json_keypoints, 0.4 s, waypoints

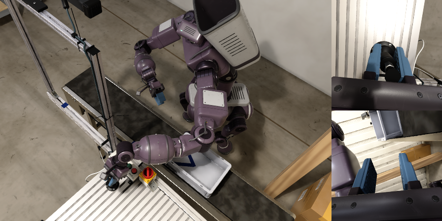R 463 278 130, -39 87 -31, 13 -28 -95, 40. L 709 746 184, 41 37 -83, 67 -74 0, 21. Camera 555 1171 1346, -8 -56 -82, -100 5 6
{"right": {"points": [510.1, 173.7, 167.7, 459.1, 286.2, 158.9, 466.9, 268.9, 101.5]}, "left": {"points": [660.1, 701.1, 284.0, 722.8, 730.6, 184.0, 695.0, 761.1, 184.0]}}

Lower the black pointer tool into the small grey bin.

{"right": {"points": [509.2, 174.2, 167.0, 458.6, 286.9, 158.7, 466.0, 269.8, 101.2]}, "left": {"points": [579.9, 676.6, 303.2, 635.3, 714.7, 203.3, 621.6, 729.3, 203.3]}}
